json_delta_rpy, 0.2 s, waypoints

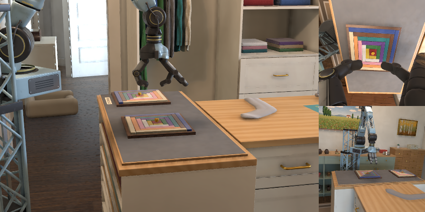R 471 -338 177, 0 0 -100, 76 -66 0, 46, tips 0 -36 158, 30 121 160, 0 34 160, -30 124 158. Base. Camera -917 -1480 575, 75 60 -26, 63 -78 0

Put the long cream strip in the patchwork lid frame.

{"arm": {"position": {"x": 4.5, "y": -2.9, "z": 3.0}, "rotation": {"roll": 0.2, "pitch": 0.2, "yaw": 0.0}, "thumb": {"thumb_x": 0.0, "thumb_y": -0.4, "thumb_z": 0.6}, "index": {"index_x": 0.0, "index_y": 3.6, "index_z": -3.5}, "middle": {"middle_x": 0.0, "middle_y": 0.2, "middle_z": -0.1}, "ring": {"ring_x": 0.0, "ring_y": 1.4, "ring_z": -0.8}}}
